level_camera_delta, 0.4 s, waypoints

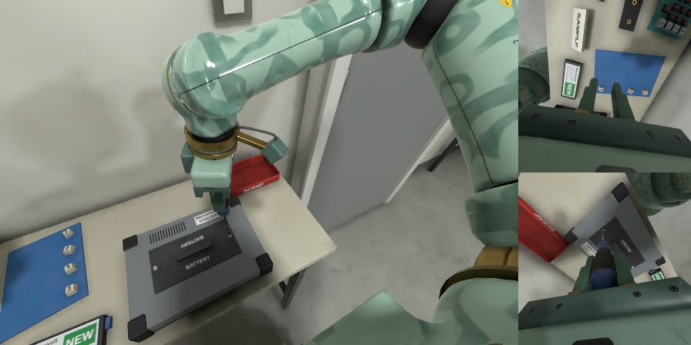R -69 305 226, -7 100 1, 2 1 -100, 29. L -478 335 71, 1 100 1, -45 -1 89, 24. Base. Camera 505, 0 73 68, 100 0 0

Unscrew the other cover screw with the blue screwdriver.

R503503499501394498471 L500500500
